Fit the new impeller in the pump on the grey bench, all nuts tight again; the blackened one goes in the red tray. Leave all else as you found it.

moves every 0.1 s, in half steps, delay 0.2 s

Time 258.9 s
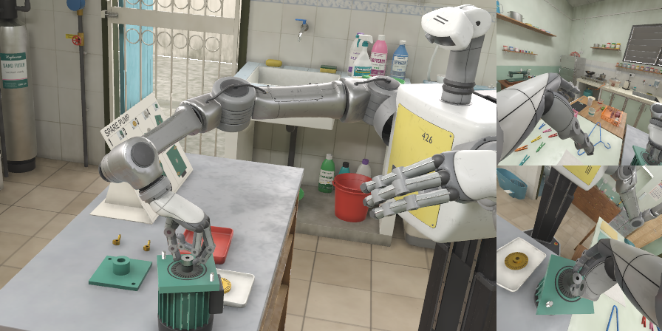C522 R480661515500600500598500480027t515529635i526572636m507572635r489543571e499600587 L555583431433562541569532564104t509510633i525388635m507387635r489387631e636640409

R502498504500498500500t501505500i499495500m500496500
R502498504500494500500t501506500i500494500m500495500
R502498502500492500500t501506500i500494500m500495500
R502498502500492502500t500500499i500494500m499500500
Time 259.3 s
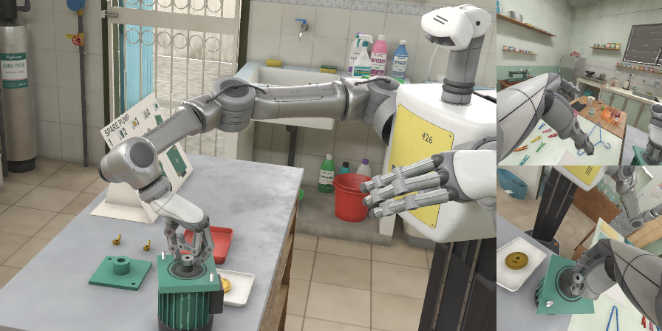C522 R479661516500600500598500482020t515532635i525568636m507569636r489543571e499600586 L555583432433562540569533564104t509510633i525388635m507387635r489387631e636639409

R502498502500488502500t501506498i499497499m499497499
R502500504500478500500t501513496i499494497m499494497r500501498
R502500504500444500500t502517495i499492497m500492497r500500497
R502498502500408500500t501513497i499493498m500494498r500500497
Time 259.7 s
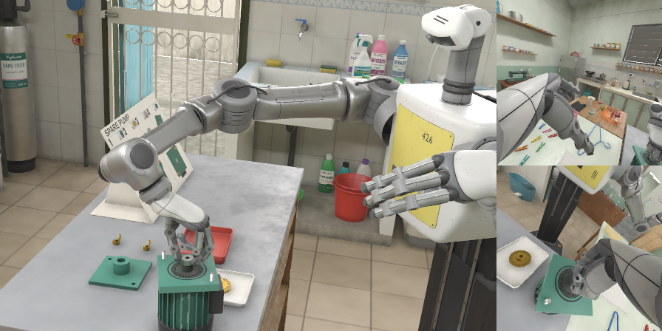C522 R479661516500600500600500492018t516533634i526567636m506568635r489544570e500600583 L555583431433562540569532564104t509510633i525388635m507387635r489387631e636639409

R504498500502390502500t501514496r500500497
R504498502502388502500t501515496i498492497m500493497r500500497
R504498504502386502500t501517495i498490497m500492497r500500497
R504498504502386502500t501518495r500501497
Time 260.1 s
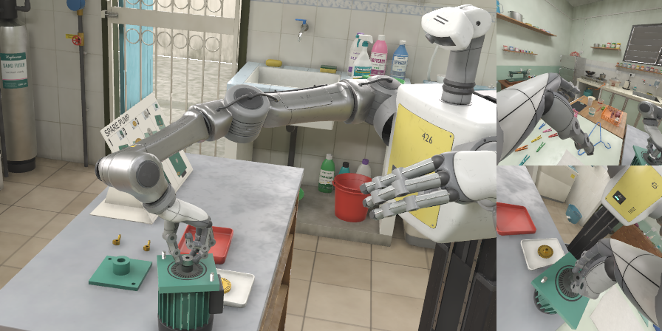C522 R479661515500600499580500560017t516534634i526567636m506568635r489544566e507598566 L555583431433562541569532564104t509510633i525388635m507387635r489387631e636639409

R504496504502386502500t501518494r500501497
R504496504502386502500t501518494r500501497
R502498504500386500500t501518494
R502498506500384500500t501518494r500501498
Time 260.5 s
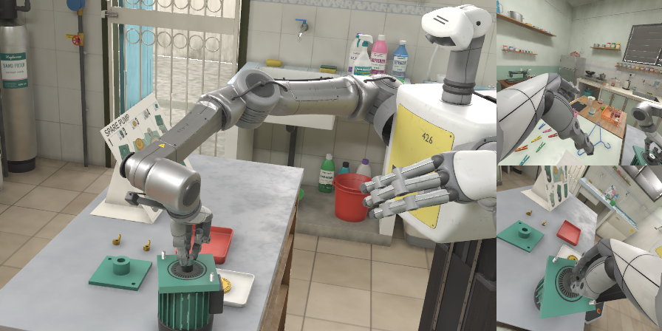C522 R479661515500600500510500600017t516534634i526566636m507567635r489545562e509586564 L555583431433562541569532564104t509510633i525388635m507387635r489387631e636639409

R502498506500386502500t501518494
R502498506500386502500t501519494i499492497m500494497r500501499e498434544
R502498506500386500500t501519494
R502496506500386500500t501519494r500501500
